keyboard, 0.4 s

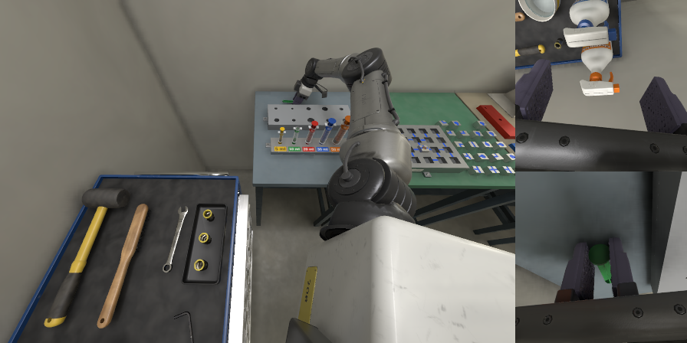R 205 585 773, -29 96 4, -15 0 -99, 19. L -325 105 -343, 0 100 0, -32 0 -95, 94. Base. Head -71 60. Camera 605, 0 86 51, 100 0 0

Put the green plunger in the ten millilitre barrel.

R> a4 r41 s19 k1 l6 x6
